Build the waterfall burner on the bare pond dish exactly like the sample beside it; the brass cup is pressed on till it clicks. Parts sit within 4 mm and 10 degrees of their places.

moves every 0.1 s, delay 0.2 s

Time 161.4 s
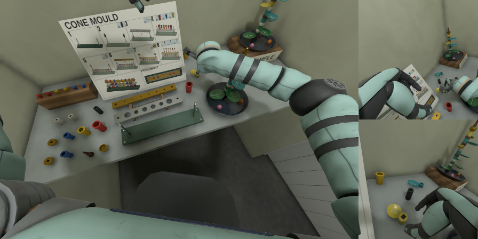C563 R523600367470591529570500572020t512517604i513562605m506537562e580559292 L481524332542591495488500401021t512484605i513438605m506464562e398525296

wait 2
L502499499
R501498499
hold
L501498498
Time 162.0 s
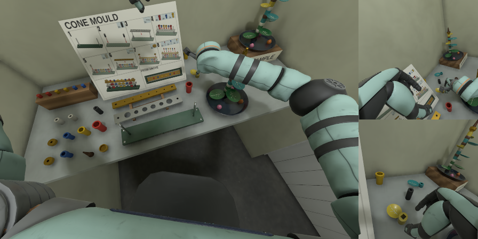C563 R523600367470591529570500572020t512517604i513562605m506537562e580559292 L481525332542591495488500401021t512484605i513438605m506464562e398525296

hold
R500499499
R499505504
R498512509501500501500
R497516511
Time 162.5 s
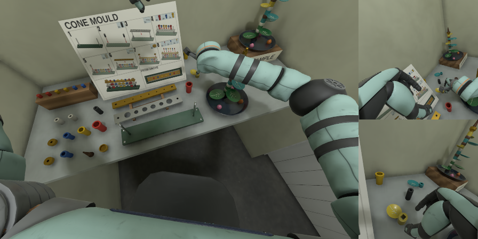C563 R523601368470591529570500572020t512517604i513562605m506537562e579560293 L481524332542591495488500401021t512484605i513438605m506464562e398525296

R497517509
R498515506
R499512502
R500506499
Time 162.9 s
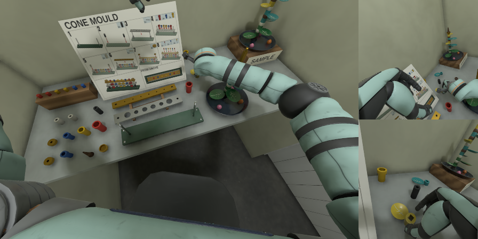C563 R521609373470591530570500572020t512517604i513562605m506537562e574563293 L481524332542591495488500401021t512484605i513438605m506464562e398525296

R501501499
R501499499
hold
Rt500503500i500497500
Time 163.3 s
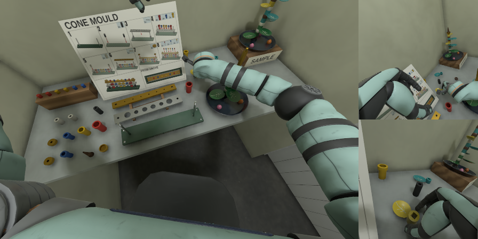C563 R521611373470590530570500572020t512517604i513562605m506537562e574564293 L481524332542591495488500401021t512484605i513438605m506464562e398525296

Rt500505500i500495500
Ri500495500
Rt500504500i500495500
Rt500504500i500495500
Ri500495500
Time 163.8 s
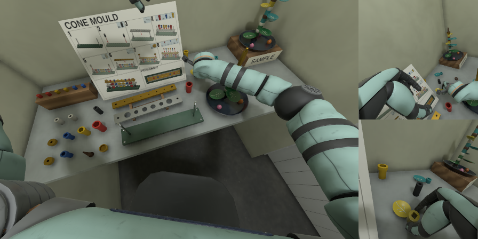C563 R521611373470590530570500572013t512521604i513557605m506537562e574564293 L481524332542591495488500401021t512484605i513438605m506464562e398525296

Rt501500500i500499500
Rt501504499i501495498
Rt501508498i502491497m500500497
Rt501509497
Rt500509498i501492498
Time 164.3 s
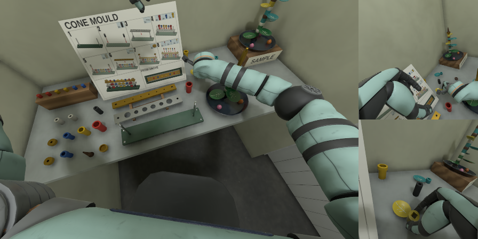C563 R521611373470590530570500572011t513522604i513555605m506537562e574564293 L481524332542591495488500401021t512484605i513438605m506464562e398525296

Rm500500497
R500496498
R500488495500499500500i501491498m500500497
R500477491500498500500
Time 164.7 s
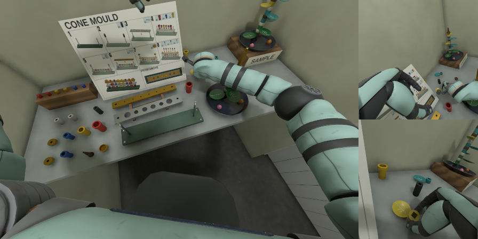C563 R521611373470590530570500572010t512523604i513554605m506537558e574564293 L481524332542591495488500401021t512484605i513438605m506464562e398525296

R500463488500496501500m500500498e513483500
R500452487501492501500e518476500
R501444487501488501500t501509498m500500498
R503440488501485502500
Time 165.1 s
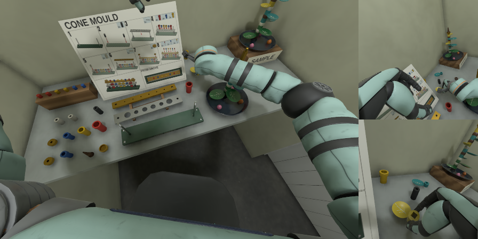C563 R521602370468590529567500574010t512523604i513554605m506537555e578560292 L481525332542591495488500401021t512484605i513438605m506464562e398525295

R506439491500480502500
R508441493500476501500m500501499
R511448493500474500500
R515456493499473499500
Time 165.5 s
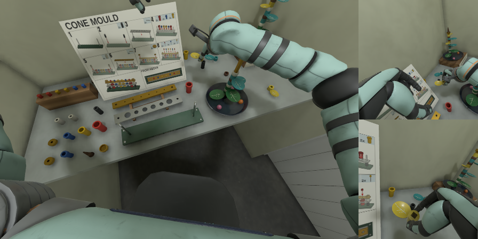C563 R522574365460589520544500590009t512523604i513554605m506537554e590547290 L481525332542591495488500401021t512484605i513438605m506464562e398525296

R520466491499472497500
R524474488500472497500
R529479483500472498500
R533482479500473499500
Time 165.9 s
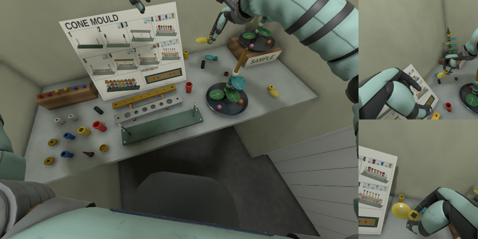C563 R529558361458591503505500600010t512523604i513554605m506538553e598542286 L481525332542591495488500401021t512484605i513438605m506464562e398525296

R535485475499474500500
R533488474499475501500
R526491477499480502500
R518495482499486502500 L500499499
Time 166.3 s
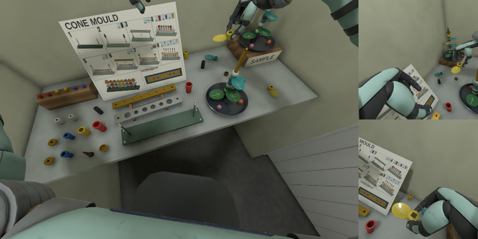C563 R543551351462592487466500594010t512523604i513554605m506538553e607542279 L481525332542591495488500401021t512484605i513438605m506464562e398525296

R509497489499493501500
hold
hold
hold
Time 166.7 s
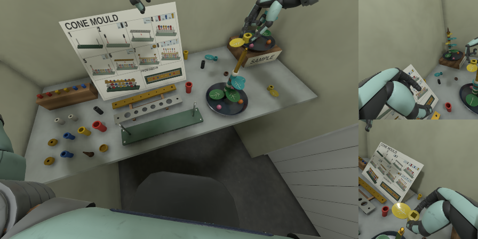C563 R550550345463591480451499587010t512523604i513554605m506538553e610543276 L481525332542591495488500401021t512484605i513438605m506464562e398525296

hold
hold
R499499499
hold
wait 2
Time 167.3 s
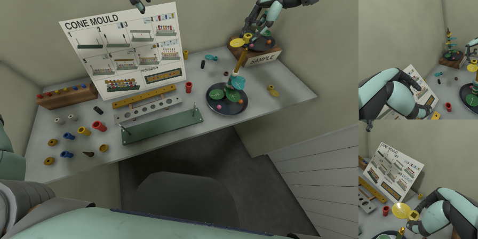C563 R549550345463591479451500587010t512523604i513554605m506538553e610543276 L481525332542591495488500401021t512484605i513438605m506464562e398525296

R501500492498502504500
R502501487497504507500
R503501487497504507500
R503502489497503506500
R502502494
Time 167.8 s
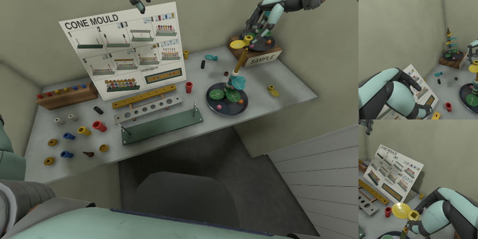C563 R550551342458588478453499588010t512523604i513554605m506538553e613544274 L481525332542591495488500401021t512484605i513438605m506464562e398525296

R500503498
R499505499
R499507499
R500507499
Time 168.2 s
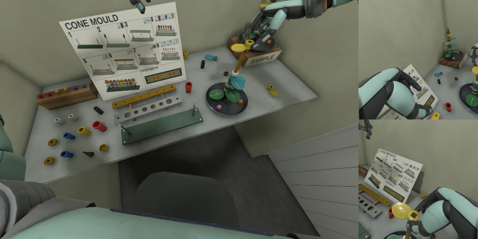C563 R550552340453585477456499590010t512523604i513554605m506538553e615547271 L481525332542591495488500401021t512484605i513438605m506464562e398525296

R500506498
R500504498
hold
hold
